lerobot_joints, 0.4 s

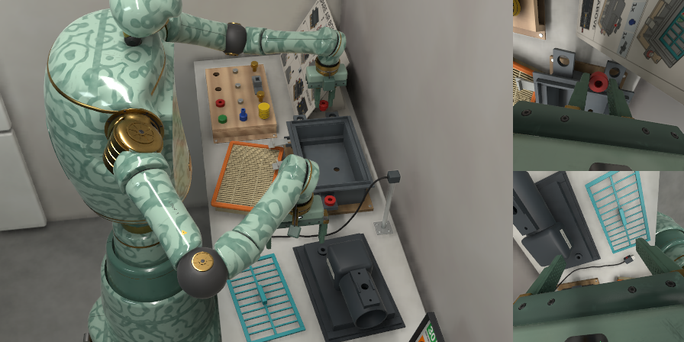R joints 70 68 -67 122 120 -116 -2, 390 -309 219, 1 0 -100, -100 -5 -1, 110. L joints 55 29 -41 79 98 -133 -9, 542 258 140, -1 0 -100, 100 6 -1, 28. Torso joints 362. Base. Camera 245 -1229 1397, 4 70 -72, 100 -7 -1
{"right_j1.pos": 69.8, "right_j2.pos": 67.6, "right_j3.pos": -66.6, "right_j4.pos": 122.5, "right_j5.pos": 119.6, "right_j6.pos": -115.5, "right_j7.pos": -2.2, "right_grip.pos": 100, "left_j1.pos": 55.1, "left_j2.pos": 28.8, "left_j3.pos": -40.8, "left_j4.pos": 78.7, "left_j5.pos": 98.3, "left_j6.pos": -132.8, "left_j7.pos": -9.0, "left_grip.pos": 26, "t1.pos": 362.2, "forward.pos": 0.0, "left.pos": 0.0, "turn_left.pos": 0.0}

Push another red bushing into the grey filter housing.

{"right_j1.pos": 69.8, "right_j2.pos": 67.6, "right_j3.pos": -66.5, "right_j4.pos": 122.4, "right_j5.pos": 119.6, "right_j6.pos": -115.5, "right_j7.pos": -2.3, "right_grip.pos": 100, "left_j1.pos": 57.9, "left_j2.pos": 23.7, "left_j3.pos": -39.6, "left_j4.pos": 66.6, "left_j5.pos": 89.3, "left_j6.pos": -125.9, "left_j7.pos": -19.7, "left_grip.pos": 0, "t1.pos": 362.2, "forward.pos": 0.0, "left.pos": 0.0, "turn_left.pos": 0.0}
